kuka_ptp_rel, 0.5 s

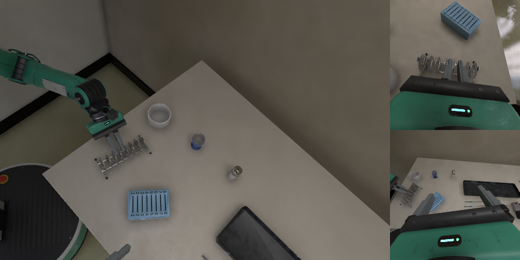R joints 21 38 15 129 -113 85 -19, 549 -326 353, 75 48 -45, 62 -75 23, 110. L joints 17 25 -31 119 -130 74 -21, 509 50 80, 30 -65 -70, -91 -42 -1, 13. Torso joints 662. Camera 541 -312 960, 24 40 -88, 96 -20 18

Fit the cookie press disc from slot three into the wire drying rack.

L: PTP_REL {A1 2.33, A2 3.15, A3 3.12, A4 5.55, A5 4.82, A6 5.00, A7 3.35}
L: GRIP(53.0)
